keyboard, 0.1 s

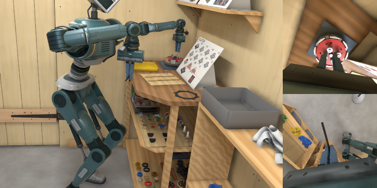R -27 362 1177, 0 100 0, -99 0 17, 4. L 315 419 2155, 0 100 0, 44 0 -90, 19. Base. Camera 1388, 3 35 94, 100 -7 0

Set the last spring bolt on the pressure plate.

R> x3 L> a4 r2 s8 q7
